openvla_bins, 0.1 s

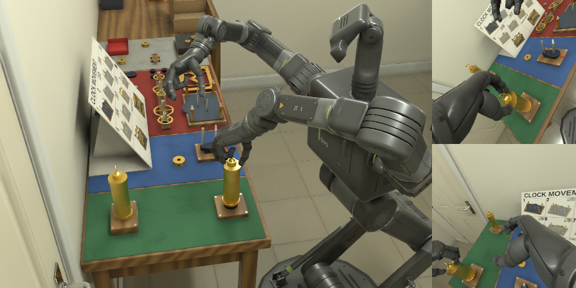R -80 -140 1342, 16 97 -20, -98 13 -16, 62, tips 15 8 125, 24 85 126, 7 85 125, -10 40 66, -21 39 59. L 43 40 1248, 1 79 61, 95 19 -26, 31, tips 15 -24 124, 24 -69 126, 7 -69 125, -10 -40 66, -22 -39 59. Base. Camera 969, 0 -79 -61

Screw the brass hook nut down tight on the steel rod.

128 128 128 128 128 128 166 128 128 128 128 128 128 128 128 128 128 128 128 128 128 128 128 127 128 128 97 103 81 128 128 128 128 128 128 128 128 128 128 128 128 128 128 128 128 128 128
